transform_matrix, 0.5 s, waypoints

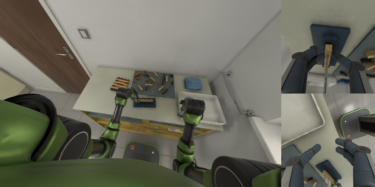R 418 -219 155, 0 0 -100, -97 26 0, 34, tips 0 -26 146, 12 25 147, -12 25 147. L 499 126 59, 6 -40 -91, 98 18 -2, 12, tips 0 15 145, 12 -14 147, -12 -14 147. Base. Camera 101 15 801, 53 11 -84, 21 -98 0
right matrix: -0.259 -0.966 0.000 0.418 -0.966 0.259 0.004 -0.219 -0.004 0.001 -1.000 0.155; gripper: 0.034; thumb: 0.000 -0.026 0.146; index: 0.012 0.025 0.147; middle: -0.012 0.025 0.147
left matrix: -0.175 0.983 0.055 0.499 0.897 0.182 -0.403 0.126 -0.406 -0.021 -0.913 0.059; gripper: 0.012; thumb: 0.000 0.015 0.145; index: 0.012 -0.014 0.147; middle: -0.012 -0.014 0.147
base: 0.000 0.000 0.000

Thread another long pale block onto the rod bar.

right matrix: -0.260 -0.966 0.000 0.418 -0.966 0.260 0.004 -0.219 -0.004 0.001 -1.000 0.155; index: 0.012 0.026 0.147
left matrix: -0.175 0.983 0.056 0.499 0.897 0.183 -0.402 0.126 -0.406 -0.020 -0.914 0.056; gripper: 0.015; thumb: 0.000 0.017 0.146; index: 0.012 -0.016 0.147; middle: -0.012 -0.016 0.147
